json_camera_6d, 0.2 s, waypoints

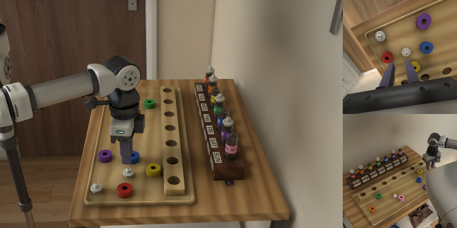R -109 102 976, -1 85 52, 9 -52 85, 26. Base. Camera 696, 2 -85 -53
{"arm": {"position": [-0.109, 0.102, 0.976], "rotation": [-0.996, -0.057, 0.075, 0.093, -0.518, 0.850], "gripper": 0.026}, "base": [0.000, 0.000, 0.000]}

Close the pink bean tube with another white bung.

{"arm": {"position": [-0.155, 0.126, 0.965], "rotation": [-0.996, -0.061, 0.071, 0.093, -0.519, 0.850], "gripper": 0.026}, "base": [0.000, 0.000, 0.000]}
